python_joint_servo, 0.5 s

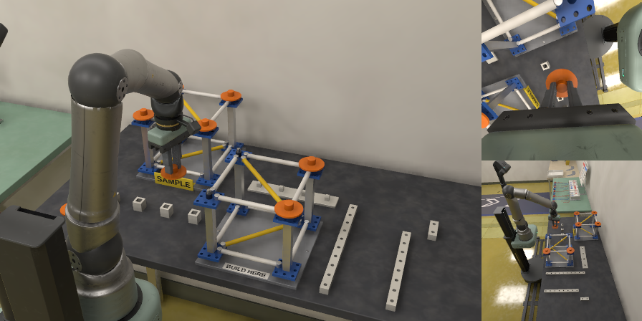R joints -73 -10 -70 126 -11 58 115, 380 -12 224, 0 1 -100, -97 26 0, 21. Torso joints 530. Base. Camera -714 -633 1032, 78 31 -54, 36 -93 -2
arm.servo_j([-1.279, -0.182, -1.217, 2.202, -0.190, 1.006, 1.999])
arm.gripper.move(0.021)
torso.move(0.530)
base.move(0.000, 0.000, 0.000)

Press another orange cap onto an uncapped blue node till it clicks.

arm.servo_j([-0.996, -0.472, -1.074, 2.206, -0.433, 1.205, 1.965])
arm.gripper.move(0.000)
